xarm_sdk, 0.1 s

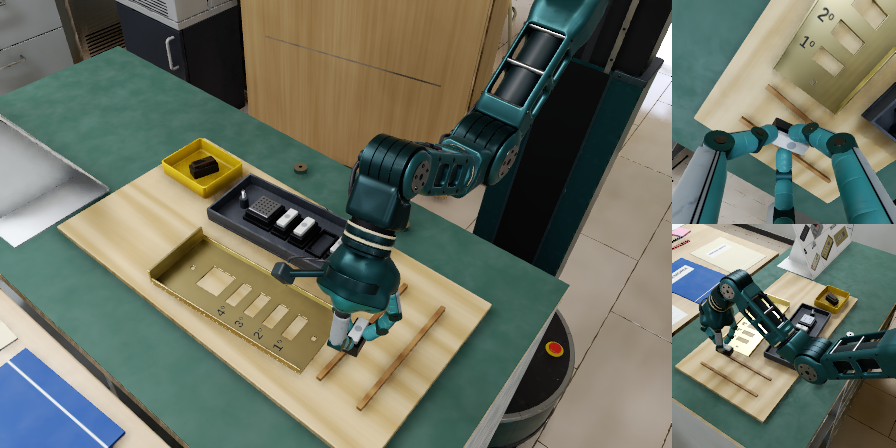R 641 -8 942, 0 0 -100, -98 -19 0, 18, tips 0 -16 151, 13 7 153, -18 11 153. Base. Camera 1028 234 1591, -58 -42 -70, -62 78 4
arm.set_servo_cartesian([640.7, -7.5, 942.4, -180.0, -0.3, -79.2])
arm.set_gripper_position(105)
arm.move_thumb(0.0, -16.4, 151.1)
arm.move_index(12.9, 7.4, 153.0)
arm.move_middle(-18.2, 10.5, 153.3)
base.move(0.0, 0.0, 0.0)

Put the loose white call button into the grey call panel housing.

arm.set_servo_cartesian([627.0, -24.1, 942.3, -180.4, 0.0, -79.7])
arm.set_gripper_position(20)
arm.move_thumb(0.0, -13.1, 149.8)
arm.move_index(3.2, 2.1, 147.3)
arm.move_middle(-7.7, 4.8, 148.5)
